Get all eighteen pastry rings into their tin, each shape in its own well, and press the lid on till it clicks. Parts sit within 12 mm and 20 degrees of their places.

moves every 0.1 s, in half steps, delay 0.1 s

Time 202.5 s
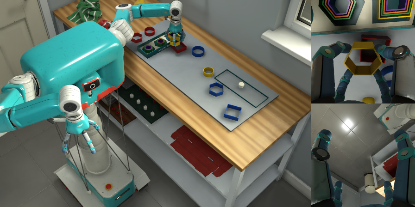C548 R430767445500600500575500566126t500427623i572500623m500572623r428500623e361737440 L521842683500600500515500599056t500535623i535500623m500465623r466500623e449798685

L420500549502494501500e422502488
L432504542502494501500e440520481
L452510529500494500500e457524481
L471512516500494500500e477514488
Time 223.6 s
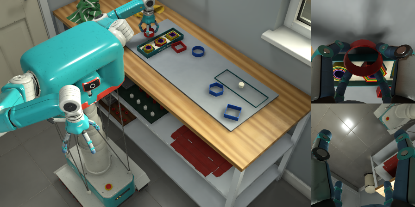C548 R430767445500600500575500566126t500427623i572500623m500572623r428500623e361737440 L487842697500600501510499600062t500538623i538500623m500462623r463500623e421810671

L495502405497498500500
L496508430
L498512459t500494499i490500498m500509498r509500498
L500506483500500500500
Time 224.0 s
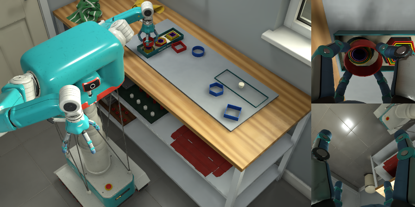C548 R430767445500600500575499566126t500427623i572500623m500572623r428500623e361737440 L486843680500600500509500600062t500538623i538500623m500462623r463500623e419814667

hold
L500498500
hold
L499500502
L499510502
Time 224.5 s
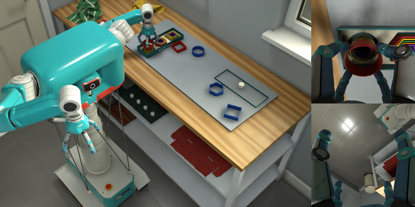C548 R430767445500600500575500566126t500427623i572500623m500572623r428500623e361737440 L486845678500600500509500600062t500538623i538500623m500462623r462500623e419815666

L499520502
L500528500
L500532500
L500528500
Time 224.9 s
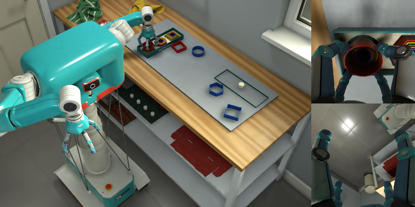C548 R430767445500600500575499566126t500427623i572500623m500572623r428500623e361737440 L486851678500600500509500600062t500538623i538500623m500462623r462500623e418817663

L500522500t500495499i493501499m500507499r507501499
L500512500t500498500i497500500m500502500r502500500
L499504502t500501500i501500500m500499500r499500500
Lt500502500i502500500m500498500r498500500
